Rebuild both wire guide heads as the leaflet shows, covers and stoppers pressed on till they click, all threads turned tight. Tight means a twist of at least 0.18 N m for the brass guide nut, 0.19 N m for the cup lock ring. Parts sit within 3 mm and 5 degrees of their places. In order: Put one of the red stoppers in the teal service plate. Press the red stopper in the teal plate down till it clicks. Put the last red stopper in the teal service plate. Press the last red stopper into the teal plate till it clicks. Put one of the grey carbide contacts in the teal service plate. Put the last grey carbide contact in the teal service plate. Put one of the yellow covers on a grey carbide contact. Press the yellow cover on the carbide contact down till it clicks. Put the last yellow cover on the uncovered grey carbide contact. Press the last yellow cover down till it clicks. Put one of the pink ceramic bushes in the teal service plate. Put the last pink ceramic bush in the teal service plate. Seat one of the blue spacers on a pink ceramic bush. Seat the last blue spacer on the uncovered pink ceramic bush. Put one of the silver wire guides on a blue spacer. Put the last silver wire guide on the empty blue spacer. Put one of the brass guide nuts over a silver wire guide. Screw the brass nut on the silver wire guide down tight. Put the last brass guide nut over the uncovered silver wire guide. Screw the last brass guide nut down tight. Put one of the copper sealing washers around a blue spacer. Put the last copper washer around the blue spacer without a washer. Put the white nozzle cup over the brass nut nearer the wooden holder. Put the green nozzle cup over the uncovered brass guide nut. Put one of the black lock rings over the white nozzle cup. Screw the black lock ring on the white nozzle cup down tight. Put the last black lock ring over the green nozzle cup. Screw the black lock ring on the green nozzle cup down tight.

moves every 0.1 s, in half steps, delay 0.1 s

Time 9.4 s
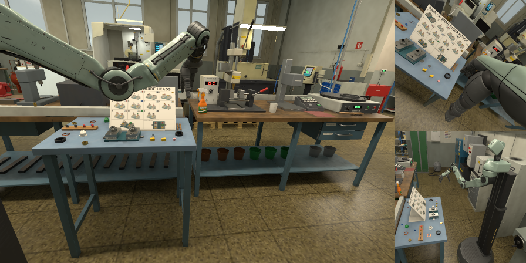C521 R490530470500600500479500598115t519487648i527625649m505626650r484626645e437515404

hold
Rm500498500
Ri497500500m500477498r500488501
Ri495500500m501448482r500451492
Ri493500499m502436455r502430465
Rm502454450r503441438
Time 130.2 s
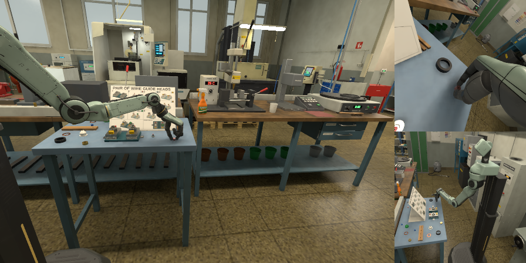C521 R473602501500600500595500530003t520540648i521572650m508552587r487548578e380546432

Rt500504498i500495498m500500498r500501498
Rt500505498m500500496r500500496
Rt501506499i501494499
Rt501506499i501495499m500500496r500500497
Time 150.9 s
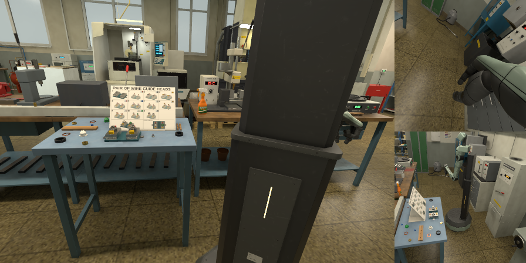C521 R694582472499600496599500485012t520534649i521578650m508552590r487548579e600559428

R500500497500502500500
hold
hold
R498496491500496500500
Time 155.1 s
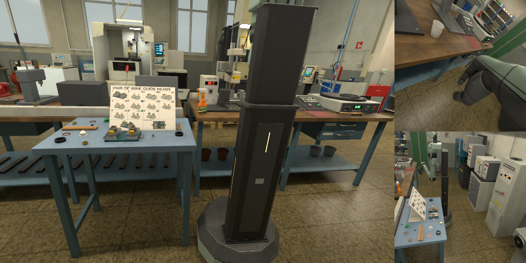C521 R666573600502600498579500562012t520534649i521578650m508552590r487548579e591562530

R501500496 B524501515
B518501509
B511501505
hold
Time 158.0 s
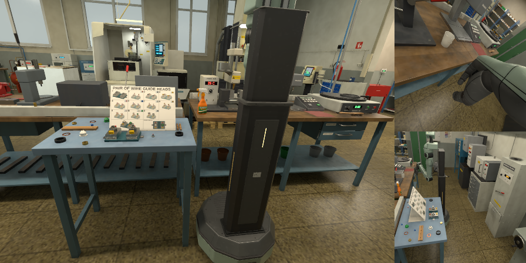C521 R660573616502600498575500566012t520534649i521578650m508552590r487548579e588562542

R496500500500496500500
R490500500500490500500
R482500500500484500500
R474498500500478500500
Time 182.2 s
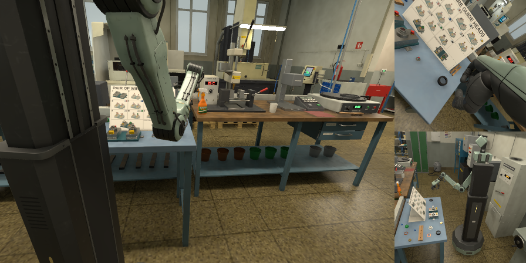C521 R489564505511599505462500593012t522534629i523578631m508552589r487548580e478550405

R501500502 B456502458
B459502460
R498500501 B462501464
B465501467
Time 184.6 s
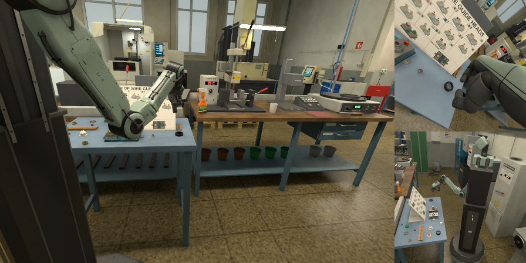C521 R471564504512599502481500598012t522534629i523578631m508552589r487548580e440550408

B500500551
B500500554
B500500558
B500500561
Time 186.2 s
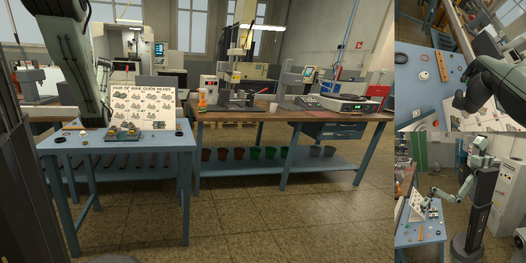C521 R357564517507599510418500557012t522534629i523578631m508552589r487548580e402550427

B500500558
B500500554
B500500551
B500500547
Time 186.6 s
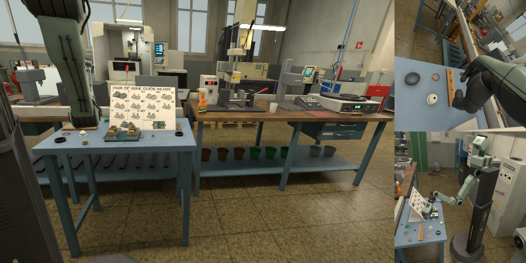C521 R331564507505599511409500542012t522534629i523578631m508552589r487548580e392550427

B500500543
R503498499 B499500539
B499500533
B500500528
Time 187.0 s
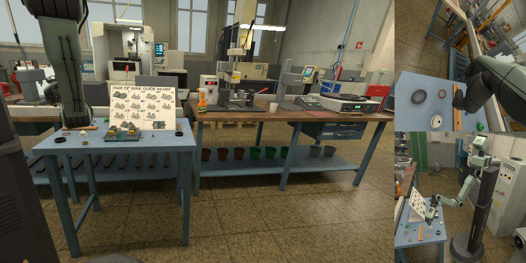C521 R314564497504599512404500529012t522534629i523578631m508552589r487548580e384550425

R502500501 B500500523
B500500518
B500500512
B500500507
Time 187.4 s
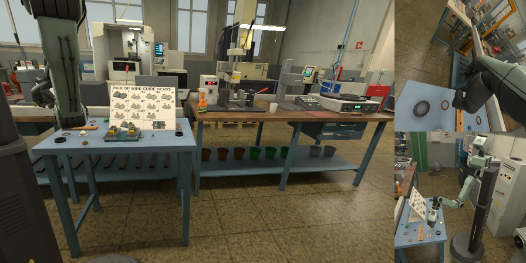C521 R305564490503599512402500522012t522534629i523578631m508552589r487548580e380550424

hold
hold
hold
R505504510
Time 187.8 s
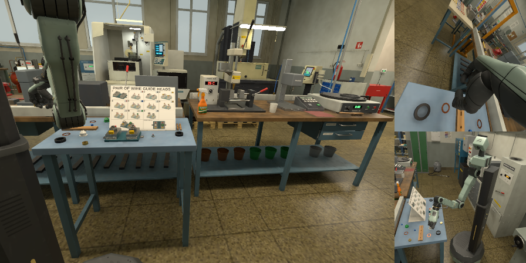C521 R303564489503599512402500521012t522534629i523578631m508552589r487548580e380550424

R509510519
R517520538503500500500
R526528557503498500500
R534536572503498500500
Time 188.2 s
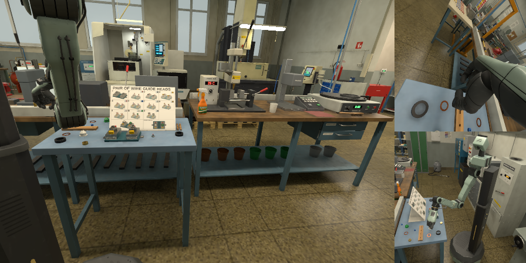C521 R305566494503599513402500521012t522534629i523578631m508552589r487548580e381550425

R540540584506498500500
R540542586506498500500
R540542586506498500500
R540542586506498500500
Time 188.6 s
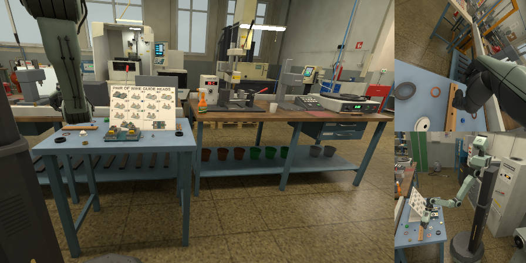C521 R313575511503599515402500519012t522534629i523578631m508552589r487548580e384547433

R538544588506500500500
R538542588506500500500
R540542586507498498500
R535544577
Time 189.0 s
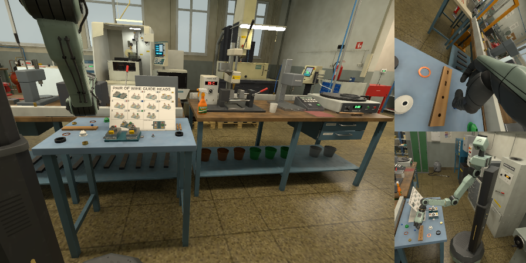C521 R322585531503598518402500518012t522534629i523578631m508552589r487548580e386542443

R529546563506498500500
R520550543
R512552525
R505542510
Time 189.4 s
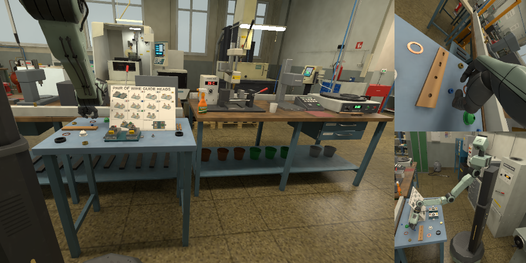C521 R329595545504598520401500516012t522534629i523578631m508552589r487548580e387534453

R500528503
R500514500
hold
hold
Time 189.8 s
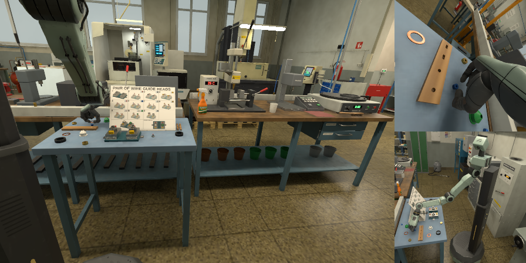C521 R329602547504598521401500516012t522534629i523578631m508552589r487548580e387532454

R499500499
hold
hold
hold
R499508499
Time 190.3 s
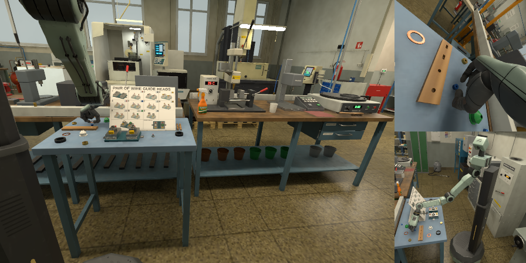C521 R329602547504598521401500516012t522534629i523578631m508552589r487548580e387533454

R497518500t500501500i500498500
R497522500i500499500
R499520499t500503499i500497499m500500499r500500498
Rt500501500i500499500m500500501r500500501
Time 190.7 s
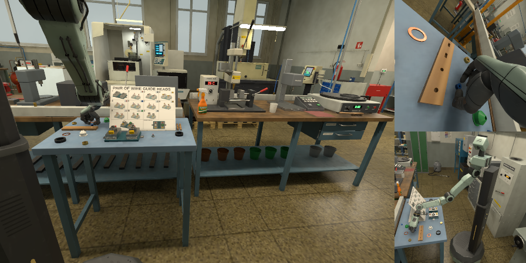C521 R329606546504598521401500516011t522534629i523577631m508552589r487548580e386532455

Rr500500501
Rt500502499i500498499m500500499r500500499
Rt500501500i500499500m499501500r500500499
Rt500503500i500496500r500500501
Rt500504501i500496501m500500501r500500501
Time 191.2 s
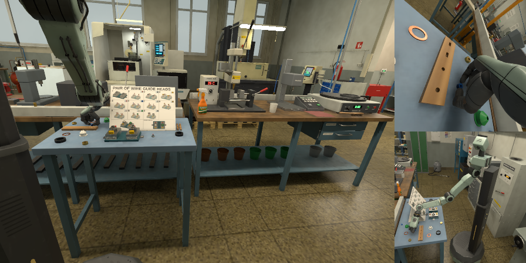C521 R329607546504598521401500516008t522536628i524575630m508552589r487549579e386532455

Ri501495500
Ri501495500
Rt500498499i500499499
R501500501t500501498i500498499m500500499r500500499
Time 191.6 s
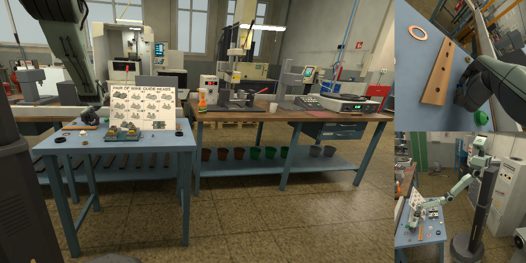C521 R329607546504598521401500516003t522540629i524571631m508552590r487549580e386532455

Rt500503498i500498498m500499496r500500496
hold
Rt501504499i501497499m500500496r500500496
Rm500500496r500500497
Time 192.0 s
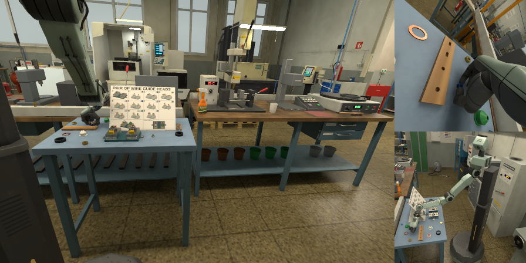C521 R329607547504598521401500516002t522540628i524570630m508552586r487549576e386531455

Rm500500496r500500497
R499500499i500497499m500500496r500501497
Rm500500497r500501497
hold
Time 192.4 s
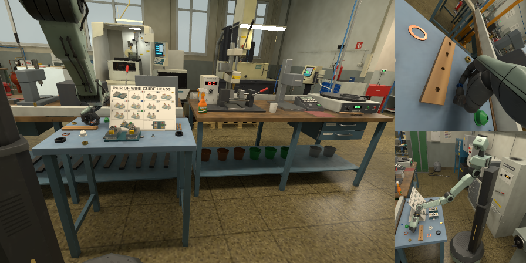C521 R329607546504598521401500516002t522540628i525570630m508552581r487549573e386531455

R500496500i500496499m500501498r500501498
R500492500
R501484499
R501474499
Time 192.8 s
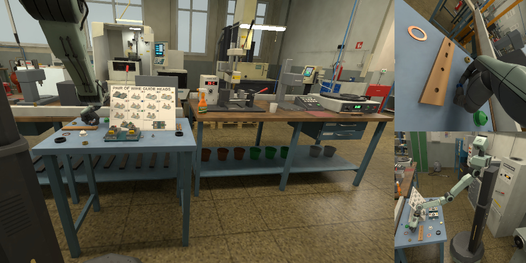C521 R328606547504598521401500516002t522540628i524570631m508552579r487550570e386532455

R507462496
R516450485
R534452469496500502500
R555468450490500502500
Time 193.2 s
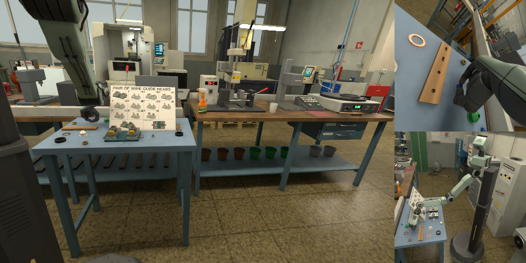C521 R330598545503598522401500516002t522540628i524569631m508553579r487550570e388535452

R573484437489500500500
R578492431489500500500
R578492431487500502500
R578490434487500502500
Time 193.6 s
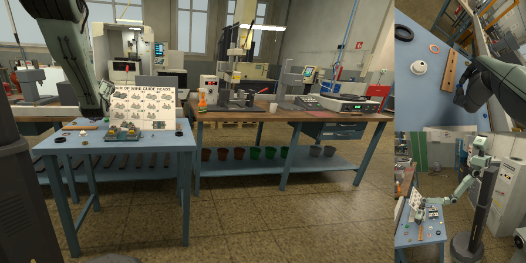C521 R344593532502599516401499516002t523540628i524569631m508553579r487550570e396546440

R577488438489498500500
R573484445489498500500
R568478459490500499500
R563476477
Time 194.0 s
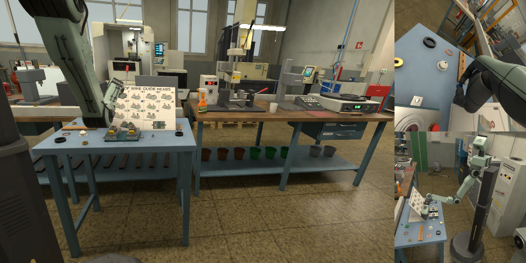C521 R361590518500600509401499516002t523540628i524569631m508553579r487550570e404552430

R569478485496500499500
R584480486494500500500
R597486484
R603494484496500499500
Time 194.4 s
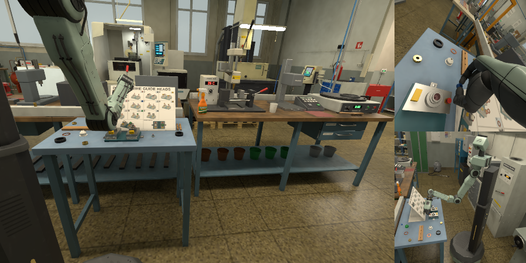C521 R377584513500600506401499516002t523540628i524569631m508553579r487550570e410553428

R604500482496500499500
R601502482496500499500
R591506484496500499500
R577512487496500499500
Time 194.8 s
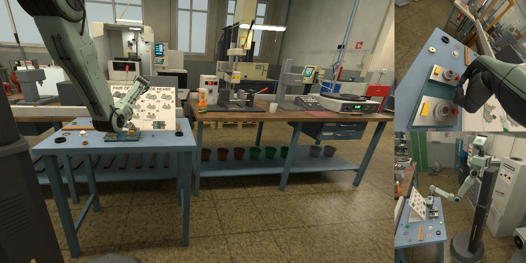C521 R399584509500600504401499516002t523540628i524569631m508553579r487550570e417554427

R552516491
R527520495
R510516498
R501508501
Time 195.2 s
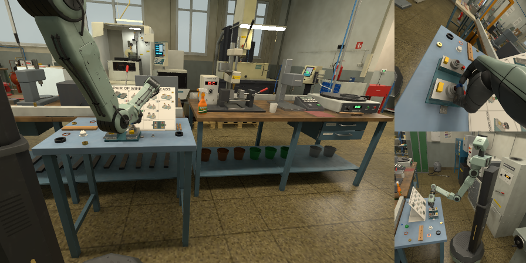C521 R411586507500600503401499516002t523540628i524569631m508553579r487550570e421554426

hold
R500500500
hold
hold
R500500497
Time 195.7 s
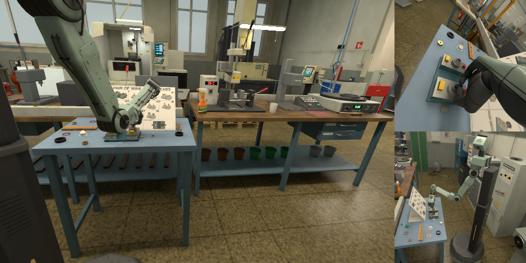C521 R411588507500600502401500516002t523540628i524569631m508553579r487550570e421554426

hold
R500502497
R500502497
R501502499
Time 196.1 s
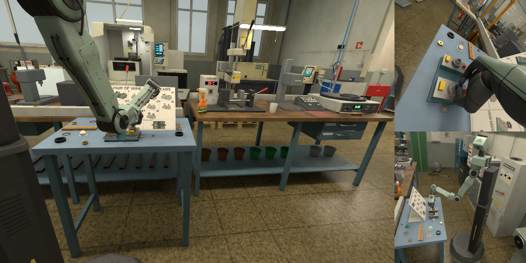C521 R411588507500600502401500516002t523540628i524569631m508553579r487550570e421554425

R501502501
R500504503
R500502503
R500500500510500498500
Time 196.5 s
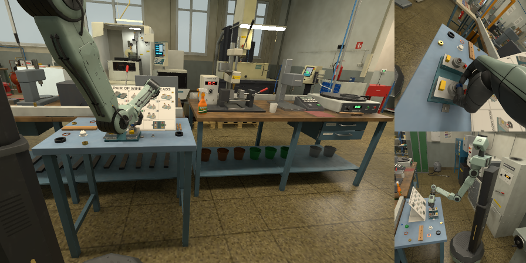C521 R411589507500600502401500516002t523540628i524569631m508553579r487550570e421554425

R500500497520500496500
R498502493525500496500
R498504493525500496500
R500504497515500498500
